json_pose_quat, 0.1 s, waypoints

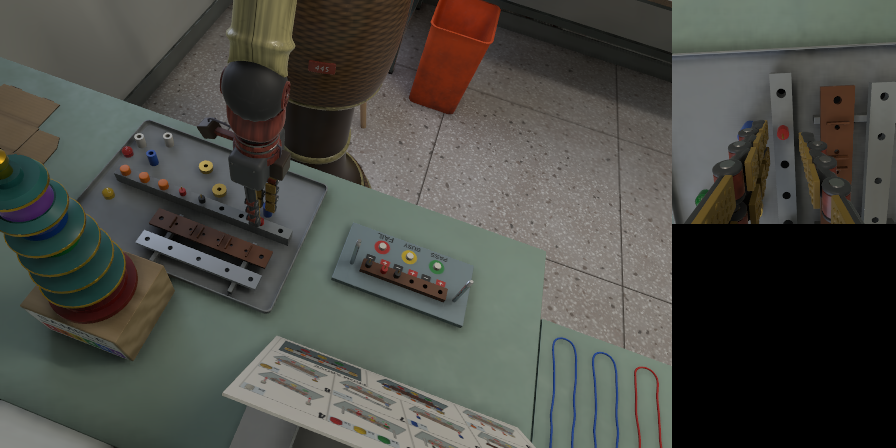R 585 -79 78, 0 0 -100, 96 -28 0, 28. Base. Camera 1016 -1 743, -53 8 -84, -6 99 13
{"arm": {"position": [0.585, -0.079, 0.078], "rotation": [0.001, -0.801, -0.599, 0.002], "gripper": 0.028}, "base": [0.000, 0.000, 0.000]}

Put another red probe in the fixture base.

{"arm": {"position": [0.585, -0.077, 0.067], "rotation": [0.004, -0.800, -0.600, 0.003]}, "base": [0.001, 0.001, 0.000]}
